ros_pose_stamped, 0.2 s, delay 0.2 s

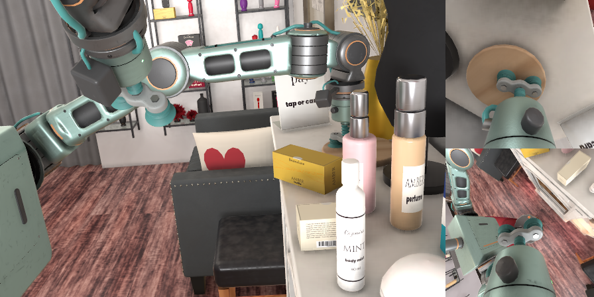R 456 -165 230, -4 62 -78, 87 -36 -33, 40. L 719 250 14, 0 0 -100, -67 74 0, 0. Camera 607 -636 347, -14 93 -34, 99 11 -10
right_pose: {position: {x: 0.4562, y: -0.1651, z: 0.2301}, orientation: {x: -0.811, y: -0.484, z: -0.149, w: 0.293}}
right_gripper: {position: 0.0400}
left_pose: {position: {x: 0.7189, y: 0.2505, z: 0.0142}, orientation: {x: 0.359, y: -0.933, z: -0.001, w: 0.001}}
left_gripper: {position: 0.0000}

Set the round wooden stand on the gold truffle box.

right_pose: {position: {x: 0.4571, y: -0.1649, z: 0.2298}, orientation: {x: -0.811, y: -0.484, z: -0.149, w: 0.293}}
left_pose: {position: {x: 0.7093, y: 0.2388, z: 0.0550}, orientation: {x: 0.267, y: -0.964, z: -0.002, w: 0.002}}
